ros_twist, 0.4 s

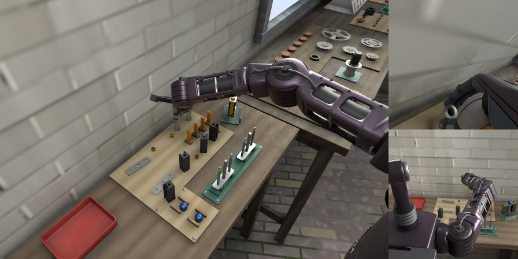R 685 -223 932, 15 9 -98, 50 -87 0, 17, tips 13 23 105, 20 51 106, 6 53 106, -8 34 56, -18 33 50. Base. Camera 223 276 1536, 44 -56 -70, -79 -62 1

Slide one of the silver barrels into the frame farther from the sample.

twist: {linear: {x: 0.000, y: 0.000, z: 0.000}, angular: {x: 0.00, y: 0.00, z: 0.00}}
gripper: {position: 0.000}
thumb: {thumb_x: 0.003, thumb_y: 0.025, thumb_z: -0.007}
index: {index_x: -0.002, index_y: -0.003, index_z: -0.003}
middle: {middle_x: 0.000, middle_y: -0.012, middle_z: -0.004}
ring: {ring_x: 0.000, ring_y: 0.000, ring_z: -0.008}
little: {little_x: 0.003, little_y: 0.000, little_z: -0.006}
cmd_vel: {linear: {x: 0.000, y: 0.000}, angular: {z: 0.000}}
